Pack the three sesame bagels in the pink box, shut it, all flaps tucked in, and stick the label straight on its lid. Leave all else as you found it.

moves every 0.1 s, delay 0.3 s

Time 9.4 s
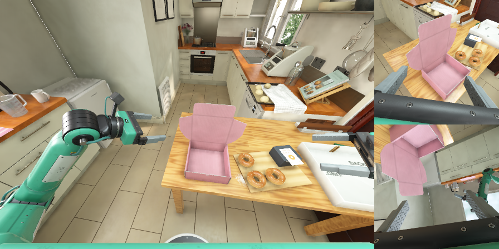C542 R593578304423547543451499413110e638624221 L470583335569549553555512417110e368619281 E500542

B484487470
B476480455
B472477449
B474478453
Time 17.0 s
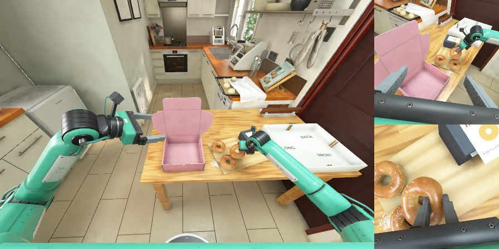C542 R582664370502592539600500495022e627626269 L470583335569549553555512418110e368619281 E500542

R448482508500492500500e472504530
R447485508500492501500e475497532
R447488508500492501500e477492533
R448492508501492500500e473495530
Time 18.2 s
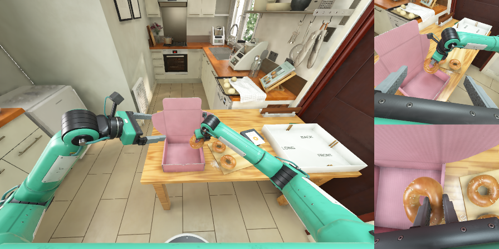C542 R517653381489592537596500529022e596623302 L470583334569549553555512418110e368619281 E500542

R455499509502493501500e467486518
R468499507501495500500e477484515
R482498504
R493498500500499501500
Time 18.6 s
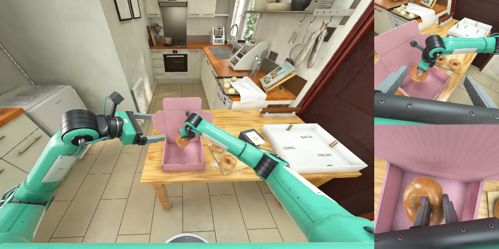C542 R493654386483592537591500541022e578617314 L470582334569549553555512418110e369618281 E500542

R500498499
hold
hold
hold
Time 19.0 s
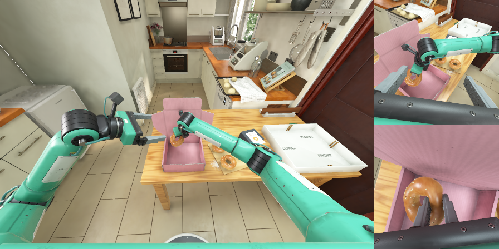C542 R488654388483592536590500543022e574614316 L470583334569549553555512417110e369618281 E500542

hold
R502498499
hold
hold
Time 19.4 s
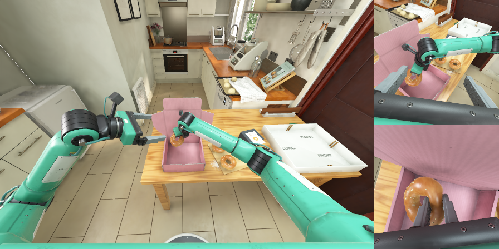C542 R488654388482591536590500543022e575614316 L470583334569549553555512417110e369618281 E500542

hold
R500507499
R498516500
R496529501
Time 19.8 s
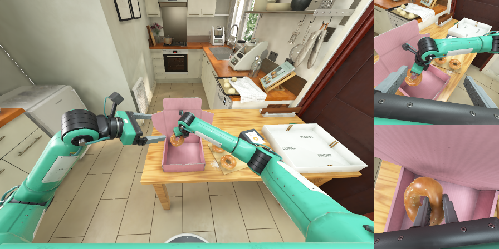C542 R488654388482591536590500543022e575614316 L470583334569549553555512417110e369618281 E500542

R494538502e490507497
R494543502501500500500e489504499
R495540503
R495534503
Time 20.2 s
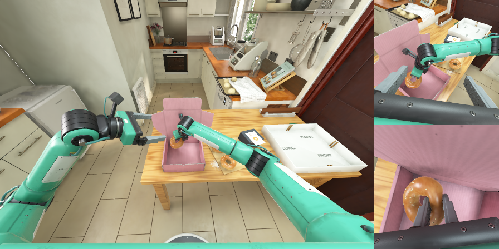C542 R486665388482592536590500543022e572617315 L470583334569549553555512418110e369618281 E500542

R496528502
R497519501
R499512501500500500523
R500505500
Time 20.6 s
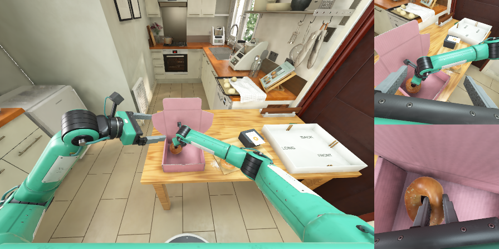C542 R484679390483591537590500543022e568619314 L470583334569549553555512417110e369619281 E500542

hold
hold
hold
hold
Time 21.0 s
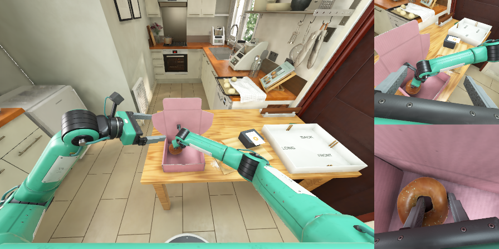C542 R483684391483591537590500543045e565620313 L470583334569549553555512417110e369619281 E500542

R502492497
R504483494500501500500
R509470490500503500500
R515460487500505500507e523494502
R525456486500507500500e529494500
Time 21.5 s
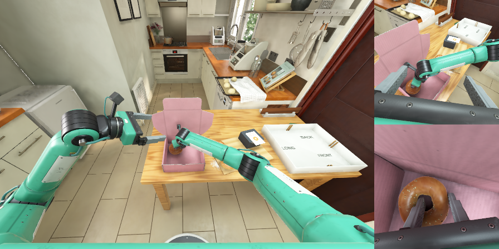C542 R484681390483591537590500543045e567619313 L470583334569549553555512417110e369619281 E500542

R535457486500508500504e534492499
R545464487499509500500e540492495
R552474488499510500500e542495491
R558486490500510500500e544497486
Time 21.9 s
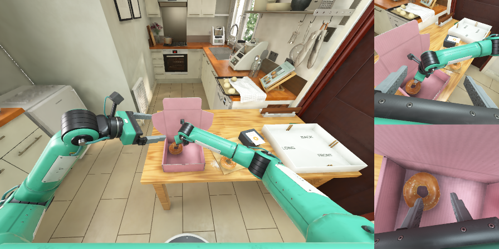C542 R494664384486591539594500534056e580616313 L470582334569549553555512417110e369618281 E500542

R560494493500510500500e544498482
R562503495500510500500e541499479
R561509497500510500500e538500478
R558515500500510500500e534500478
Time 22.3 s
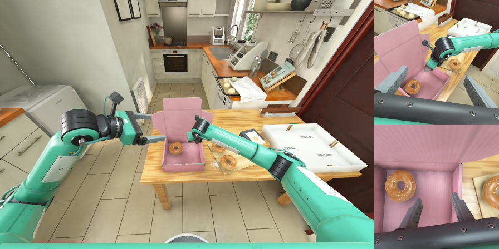C542 R516657380492591540598500521056e598615308 L470582334569549553555512417110e368618281 E500542

R553519502500509500500e527501479
R539519503501507500500
R524515502501505500500
R512508501
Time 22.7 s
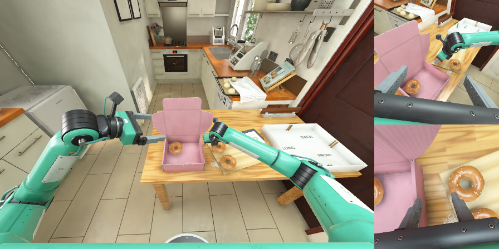C542 R540663380497591541600500507056e613615298 L470583334569549553555512417110e368619281 E500542

hold
hold
hold
hold
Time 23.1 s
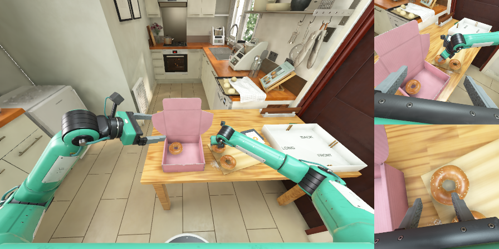C542 R547668381499591542600500502056e616616295 L470583334569549553555512417110e368619281 E500542

hold
R499498499
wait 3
R500505502
R499511505
R499519509
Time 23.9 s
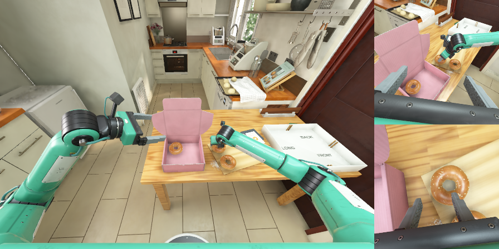C542 R547667381499591542600500502056e616616295 L470583334569549553555512417110e368619281 E500542

R499524511
R499525511
R499523510
R500517507
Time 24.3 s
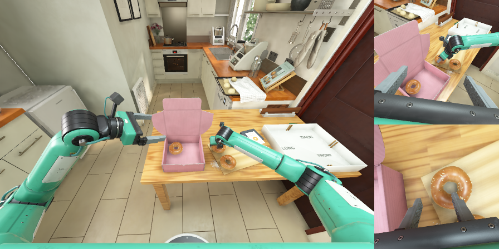C542 R546673384499591541600500502056e612618296 L470583334569549553555512417110e368619281 E500542

R500511504
R500505502
hold
R501499499
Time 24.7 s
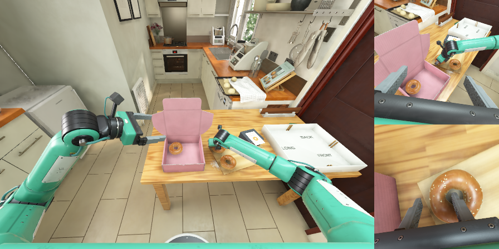C542 R546682388499591541600500502056e609620297 L470583334569549553555512417110e368619281 E500542

R501499499500500500465
hold
hold
hold
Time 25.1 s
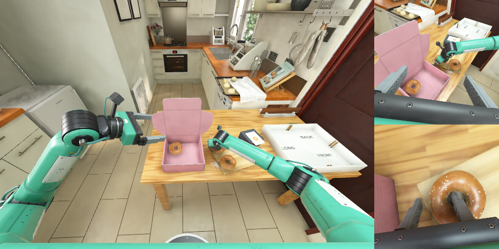C542 R546683389499591542600500502056e608620297 L470583334569549553555512417110e368619281 E500542

hold
hold
R500497498
R498490497500499500500
R496480496500497500500
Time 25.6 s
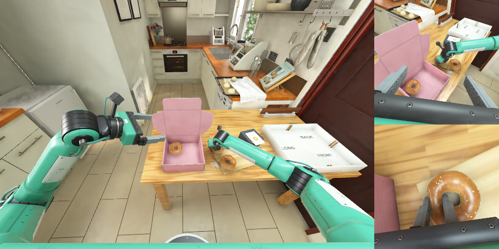C542 R546683389499591542600500502022e608620298 L470583334569549553555512417110e368619281 E500542

R489466492500495500500e504492504
R482455488500494500500e503490507
R472452485499493500500e498489511
R466455485499493500500e491490514
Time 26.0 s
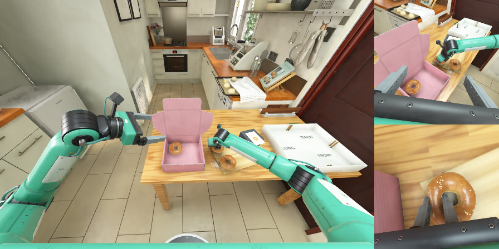C542 R545678388498591541600500505022e610619298 L470583334569549553555512417110e368619281 E500542

R459462488500492500500
R454469491500492500500
R459480495499494500500
R477490498500497500500
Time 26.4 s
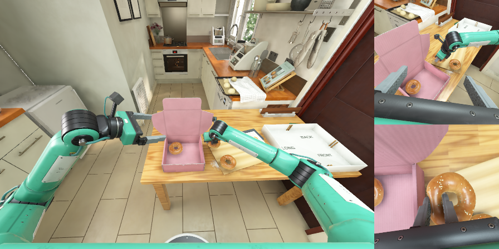C542 R530657382493591541599500517022e608614303 L470583334569549553555512417110e368619281 E500542

hold
hold
hold
hold
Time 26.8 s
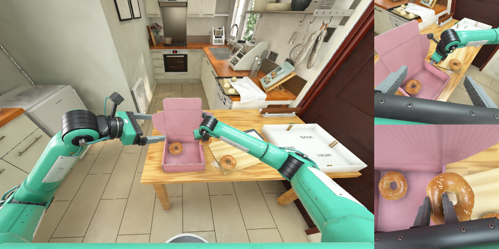C542 R519652381491591540597500522022e602612308 L470583334569549553555512417110e369619281 E500542

R498499499
R493498499500499500500
R485496500500498500500
R474496501500496500500
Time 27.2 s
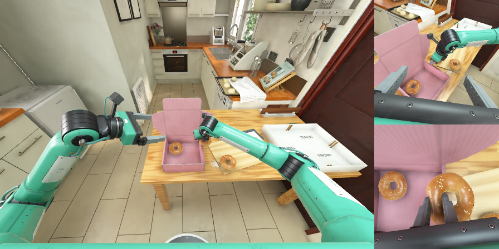C542 R519653381491591540597500522022e601612308 L470583334569549553555512417110e368619281 E500542

R464497501500495500500
R460499501500495500500
R461502503500495500500e467502510
R470504503501496500500e473503507
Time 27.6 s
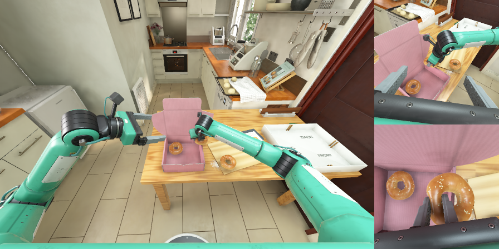C542 R511652381489591539596500527022e597612310 L470583334569549553555512418110e368619281 E500542

R481504501501497500500e481503504
R492502500
hold
R501499499
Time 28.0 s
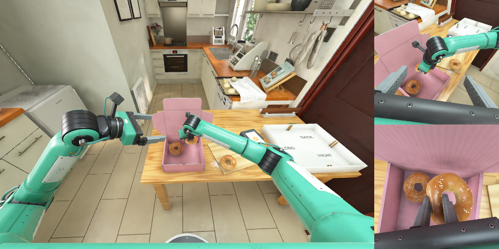C542 R496653383487591539595500533022e585612315 L470583334569549553555512417110e369619281 E500542

hold
hold
hold
hold
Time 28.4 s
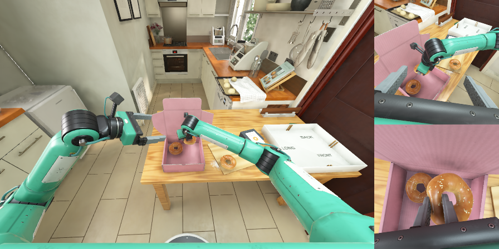C542 R495654383486591539594500533022e582613315 L470583334569549553555512417110e368619281 E500542

R502498499
hold
hold
R501499499
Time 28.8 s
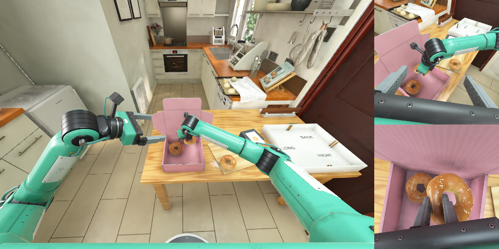C542 R495654383486591539594500533022e582613315 L470583334569549553555512417110e369619281 E500542

hold
hold
hold
R501507499
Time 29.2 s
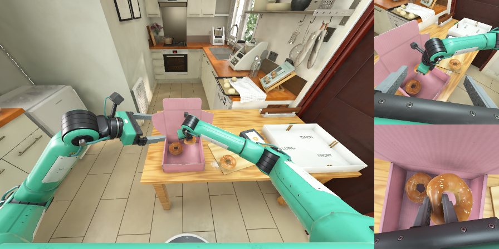C542 R495654383486591539594500533022e583613315 L470583334569549553555512417110e369619281 E500542

R502516500
R503529501
R504538502
R504543502
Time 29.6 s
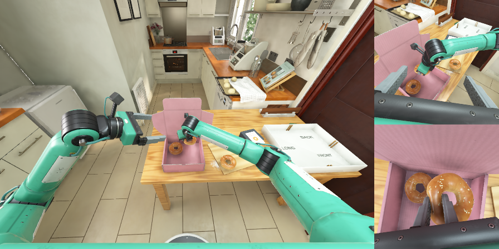C542 R495657383486591539594500533022e583614314 L470583334569549553555512417110e369619281 E500542

R504541502500499500500e493516491
R504535502
R504528502
R504519502
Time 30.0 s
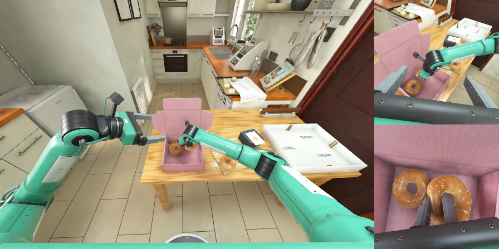C542 R496672384487591539594500533022e582618312 L470583334569549553555512417110e369619281 E500542

R503512501500500500523
hold
hold
R501499499
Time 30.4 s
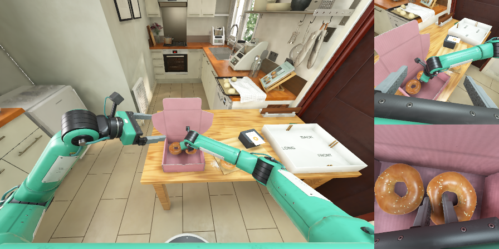C542 R498684386486591538594500534025e580622310 L470583334569549553555512417110e369619281 E500542

hold
hold
R502492497
R504482493500501500500
R508467488500502500500
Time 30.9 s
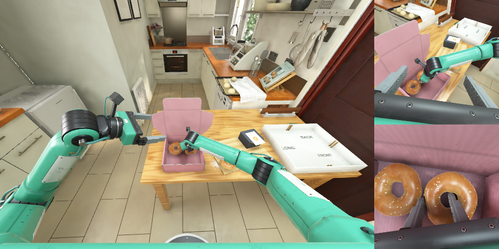C542 R498684386486591538594500534045e579622309 L470583334569549553555512417110e369619281 E500542

R513457483500504501505e521492499
R524452480499505500500e529491497
R534453477499506500505
R544459477499507500500
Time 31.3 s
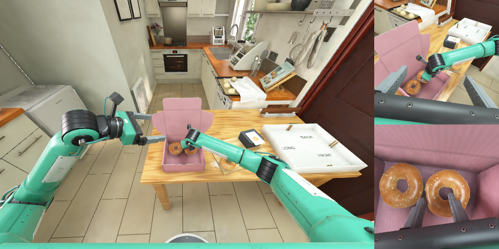C542 R500675382487591539595500532045e583620310 L470583334569549553555512417110e369619281 E500542

R550466476499508500503
R555476475498508500500e545491479
R558486475498507500500e546493473
R561496475498507500500e548492468
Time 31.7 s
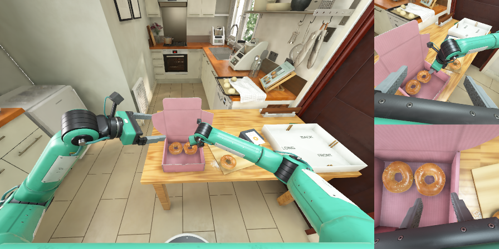C542 R515657373490592539597500523058e598616307 L470583334569549553555512417110e369618281 E500542

R561503476499507500500e546491464
R561511477499508499500
R559518478499508499500
R556525481499507500500
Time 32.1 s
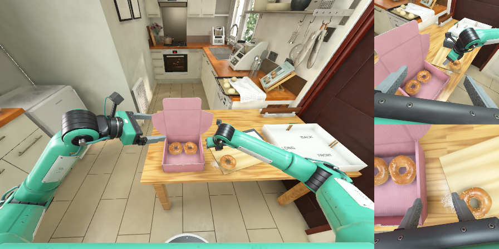C542 R539652363494592538599501513058e618612296 L470583334569549553555512417110e368619281 E500542

R551528484500507500500
R538525489500505500500
R524519494500503500500
R511510497500502499500
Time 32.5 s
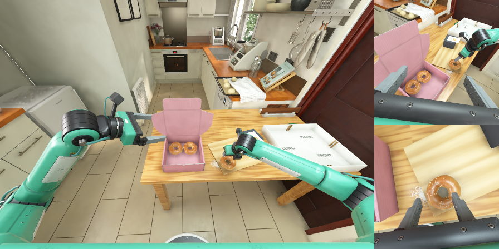C542 R563661355499593538600501502058e635608279 L470583335569549553555512417110e368619281 E500542

hold
hold
hold
hold
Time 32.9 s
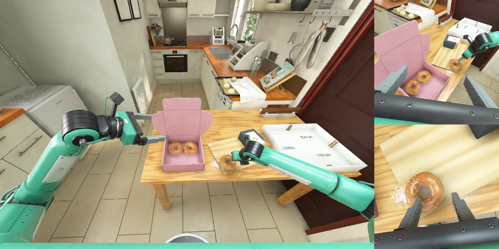C542 R572668353501593538600500498058e641606271 L470583335569549553555512417110e368619281 E500542

hold
R499500500
hold
R499499499
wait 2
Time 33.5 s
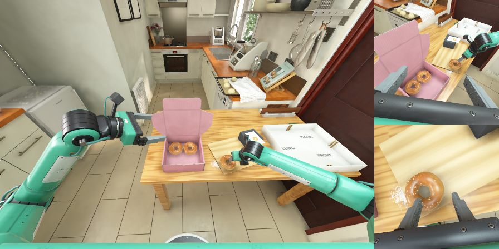C542 R572668353501593538600500498058e641606271 L470583335569549553555512417110e368619281 E500542

hold
R500505501
R501511504
R501519507
R501524509
R501526509
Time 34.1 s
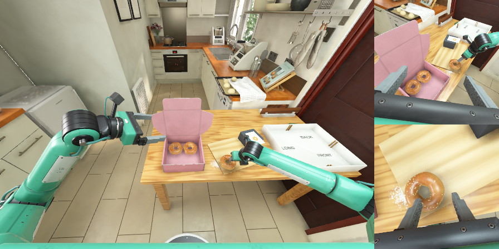C542 R572670354501593538600500498058e640607272 L470583335569549553555512417110e368619281 E500542

R501523509
R500517506
R500512504
hold
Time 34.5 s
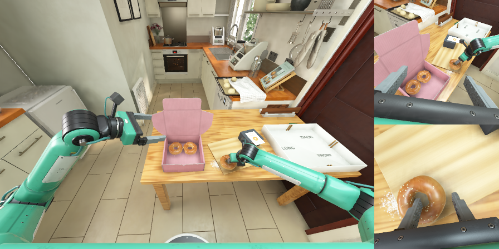C542 R572681358501593538600500498058e637611273 L470583335569549553555512417110e368619281 E500542

R500501500
hold
R500499499500500500464
hold
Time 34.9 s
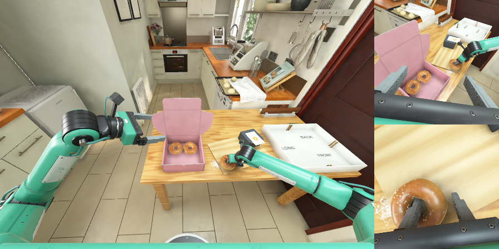C542 R572684359501593538600500498058e635613274 L470583335569549553555512417110e368619281 E500542

hold
hold
hold
hold
R498494499
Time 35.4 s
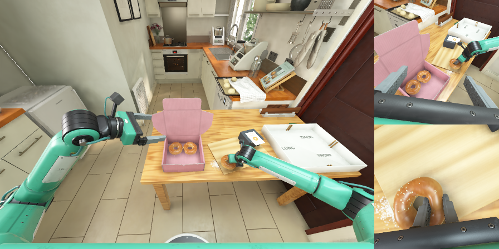C542 R572684359501593537600500498023e635613274 L470583335569549553555512417110e368619281 E500542

R496486500500498500500
R491474502500496500500
R485462503500494500500
R475455505500492501500
R468455506500491501500e490496520
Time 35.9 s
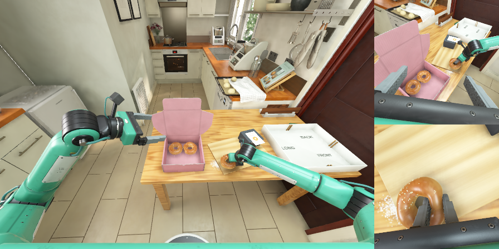C542 R571679360500593537600500500022e636611275 L470583335569549553555512417110e368619281 E500542

R462460507500491500500
R458466507500492500500
R453471507501492500500
R450477506501492500500
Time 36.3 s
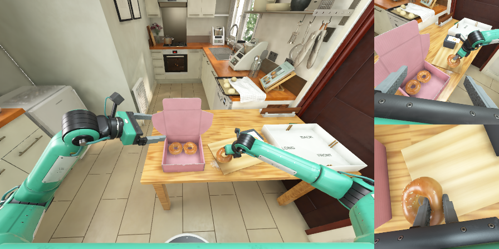C542 R558661362495593537599500513022e633608283 L470583335569549553555512417110e368619281 E500542

R448483506501491500500
R447490505501491501500
R445496504501492501500
R445501504501492500500e458511524
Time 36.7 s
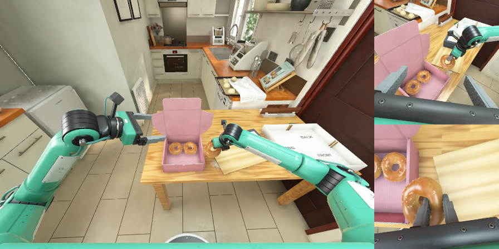C542 R538651365490592537597500525022e621609295 L470583335569549553555512418110e368619281 E500542

R446504504501492500500
R446506503501492501500
R454505503502493501500
R467504501501494500500
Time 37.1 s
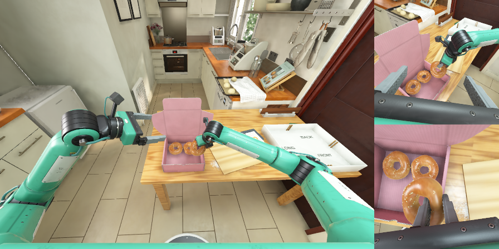C542 R517651367486592537594500535022e609612304 L470583334569549553555512418110e368618281 E500542

R481501500
R493499499501499501500
R500499499
hold
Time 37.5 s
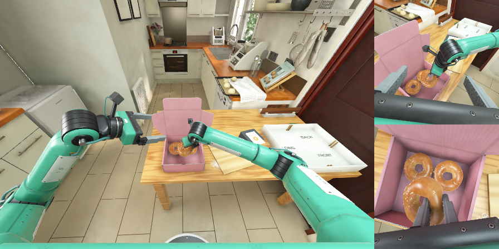C542 R500653369483592536590500544022e595614310 L470583334569549553555512418110e369618281 E500542

hold
hold
hold
R501499499
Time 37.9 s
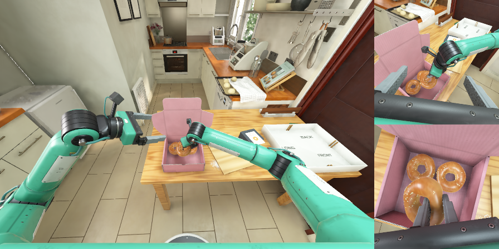C542 R499653369482591537590500544022e593614311 L470583334569549553555512417110e368619281 E500542

R502499499
hold
hold
hold
